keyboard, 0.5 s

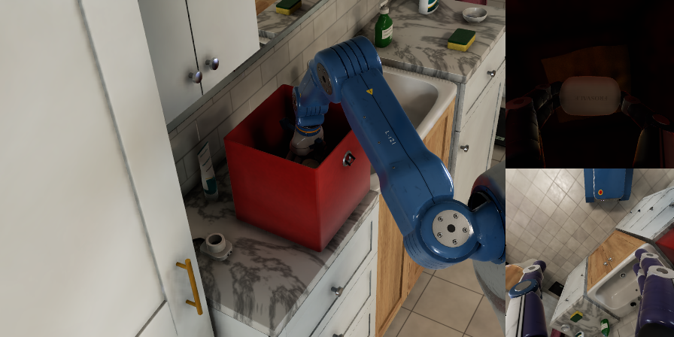R 580 745 1249, 0 100 0, -98 0 -18, 126, tips 0 -75 146, 12 74 147, -12 74 147. L 26 1031 1245, -9 99 14, 73 -3 68, 77, tips 0 49 145, 12 -45 147, -12 -45 147. Camera 1126, -6 63 77, 99 10 0

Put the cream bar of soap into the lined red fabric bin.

L> a2 f57 w3 x15
